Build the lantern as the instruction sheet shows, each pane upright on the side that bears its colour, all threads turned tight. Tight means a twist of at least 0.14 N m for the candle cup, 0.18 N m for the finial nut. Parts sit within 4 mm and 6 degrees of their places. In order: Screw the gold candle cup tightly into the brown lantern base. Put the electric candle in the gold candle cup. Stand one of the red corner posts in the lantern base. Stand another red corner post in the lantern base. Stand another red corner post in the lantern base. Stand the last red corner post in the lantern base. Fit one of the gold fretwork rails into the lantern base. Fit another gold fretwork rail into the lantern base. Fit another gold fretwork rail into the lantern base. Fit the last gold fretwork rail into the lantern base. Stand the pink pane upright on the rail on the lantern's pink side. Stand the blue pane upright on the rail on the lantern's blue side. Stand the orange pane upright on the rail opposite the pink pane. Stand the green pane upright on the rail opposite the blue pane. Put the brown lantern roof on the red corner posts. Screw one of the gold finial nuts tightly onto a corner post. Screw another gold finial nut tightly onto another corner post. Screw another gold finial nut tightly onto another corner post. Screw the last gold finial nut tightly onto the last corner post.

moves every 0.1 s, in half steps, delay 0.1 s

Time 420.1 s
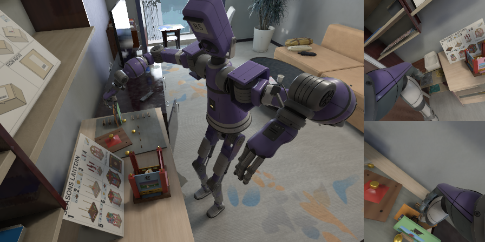C539 R376687520500600500405500470008t515535624i523559626m506559626r490540566e458618569 L546609334500600500586500551096t515512623i521394624m504394625r487393622e619600378

R500510500
R500510500
R500510500
R500510500
R500510500
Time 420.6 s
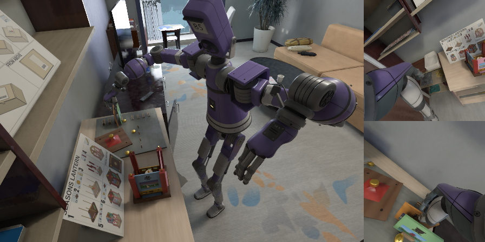C539 R376690520500600500405500470008t515535624i523559626m506559626r490540566e458619569 L546609334500600500586500551096t515512623i521394624m504394625r487393622e619600378

R498510499
R498508499
R498504499
hold
hold
R500500500t500506499i498495498m499497500
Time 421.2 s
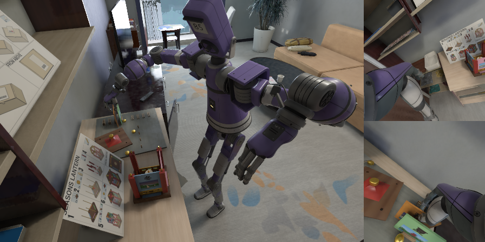C539 R376692520500600500405500470008t515535624i523559626m506559626r490540566e457620568 L546609334500600500586500551096t515512623i521394624m504394625r487393622e619600378

hold
Rm499497500
Rt500504499i499497499
Rt500505499m499497499
Ri499498500m499496499
Rm499496498
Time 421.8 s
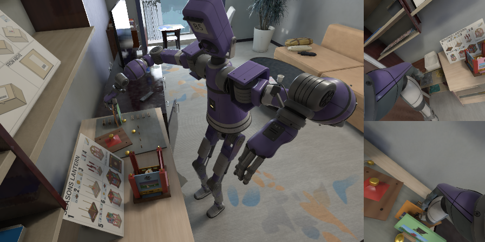C539 R376692520500600500405500470001t515539624i521555624m505556626r490540566e457620568 L546609334500600500586500551096t515512623i521394624m504394625r487393622e619600378

Rt500506499i499497499m500495498
Rt500507499i500495499
hold
hold
hold
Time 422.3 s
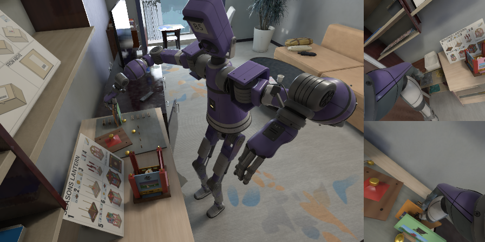C539 R376692520500600500405500470000t515539625i521555625m504554626r490540566e457620568 L546609334500600500586500551096t515512623i521394624m504394625r487393622e619600378

R500492500
R500482500
R500468500
R500460500
R500452500
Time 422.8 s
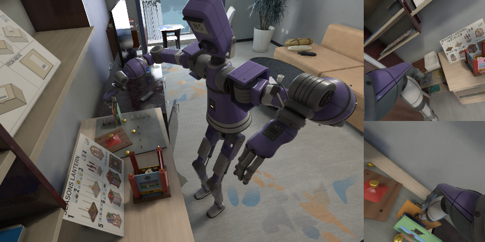C539 R376686520500600500405500469000t515539625i521555625m504554626r490540566e458618569 L546609334500600500586500551096t515512623i521394624m504394625r487393622e619600378

R500454500
R500468500
R498478499
R500488500
hold
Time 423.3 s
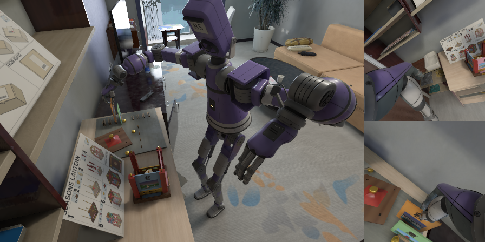C539 R376678520500600500405500470000t515539625i521555625m504554626r490540566e459616571 L546609334500600500586500551096t515512623i521394624m504394625r487393622e619600378

hold
hold
R500484500
R500462500
R500430500
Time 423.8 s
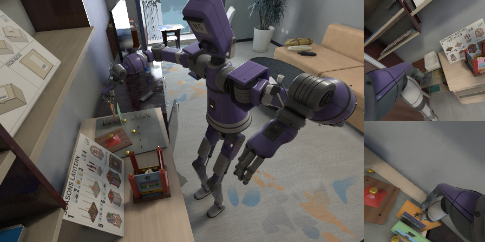C539 R376674520500600500405500470000t515539625i521555625m504554626r490540566e459615571 L545609334500600500586500551096t515512623i521394624m504394625r487393622e619600378

R500406500
R500392500
R500388500
R501384498e491472491
R504388493
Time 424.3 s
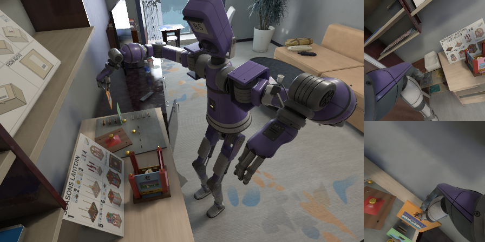C539 R376647520500600499405500470000t515539625i521555625m504554626r490540566e459610571 L546609334500600500586500551096t515512623i521394624m504394625r487393622e619601378

R513398471
R525414445
R535446421500502500500
R543474405
R547492398
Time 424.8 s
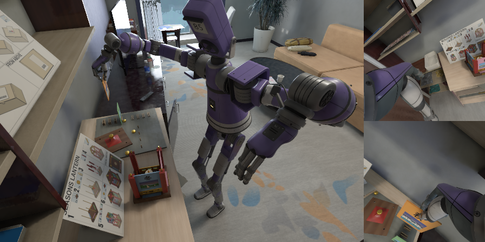C539 R383628505500600499404499470000t515539625i521555625m504554626r490540566e454606565 L546609334500600500586500551096t515512623i521394624m504394625r487393622e619601378

R548498395498502499500e473486460
R548502395e471484452
R548500395498502499500e471486447
R548500395
R548500396500502500500
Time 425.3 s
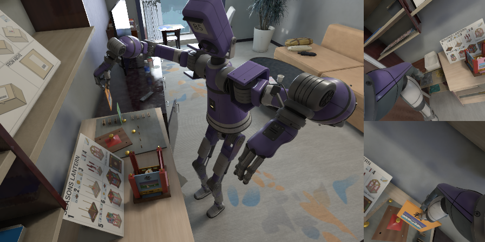C539 R396628477500600498404500472000t515539625i521555625m504554626r490540566e447602552 L546609334500600500586500551096t515512623i521394624m504394625r487393622e619601378

R548500396
R548500396498502499500e475484420
R550500395e480482416
R550498395498502499500e483482409
R548498396e489486407
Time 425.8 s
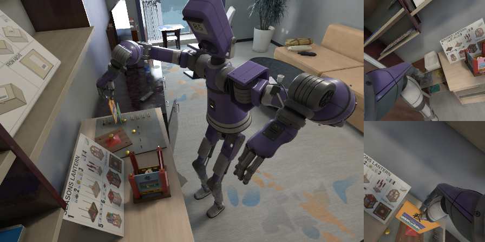C539 R409628449500600498403500474000t515539625i521554625m504554625r490540566e440599530 L546609334500600500586500551096t515512623i521394624m504394625r487393622e619601378

R548502396500502500500e494488401
R548500395e501486395
R548500396500502500500e508488399
R550498395498502499500e515488398
R551498394e523490395
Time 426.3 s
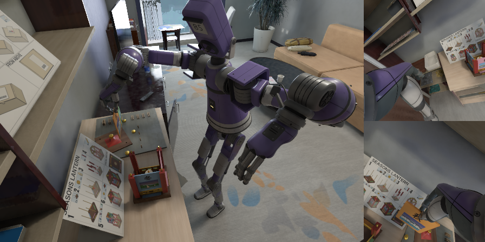C539 R421628422501600498403500476000t515539625i521554625m504554625r490540566e441595503 L546609334500600500586500551096t515512623i521394624m504394625r487393622e619601378

R548500395497502501500e531492397
R548502395
R546518400
R542538412500502500500
R531560435
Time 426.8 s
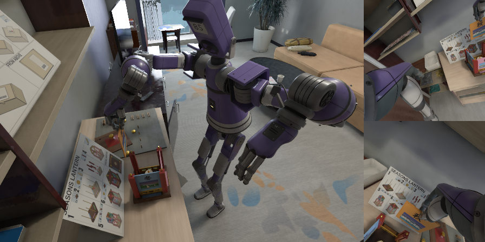C539 R434632395501600497403500477000t515539625i521554625m504554625r490540566e452596477 L546609334500600500586500551096t515512623i521394624m504394625r487393622e619601378

R517574462
R506566483497500501500e501530489
R502544496
R499520502
R499506502
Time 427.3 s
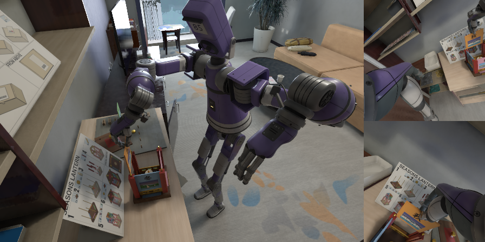C539 R436645390500600497403500478000t515539625i521554625m504554625r490540566e453603473 L545609334500600500586500551096t515512623i521394624m504394625r487393622e619601378

R500500500
hold
hold
hold
R502502501
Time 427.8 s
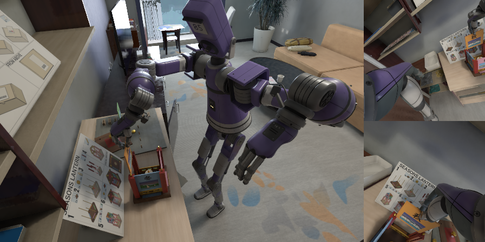C539 R436646390500600496403500478000t515539625i521554625m504554625r490540566e453603473 L546609334500600500586500551096t515512623i521394624m504394625r487393622e619601378

R504506502
R503508504
R503504504
hold
R504500502500498500500
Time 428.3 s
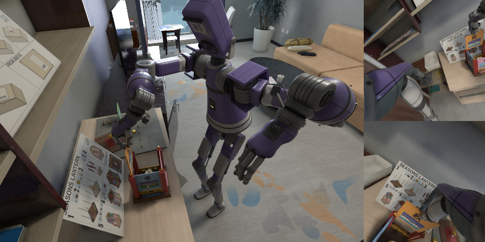C539 R437647391500600496403500478000t515539625i521554625m504554625r490540566e452603474 L546609334500600500586500551096t515512623i521394624m504394625r487393622e619601378

hold
hold
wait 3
R499498497504500497500
R497494496506500496500
R496496496508500497500
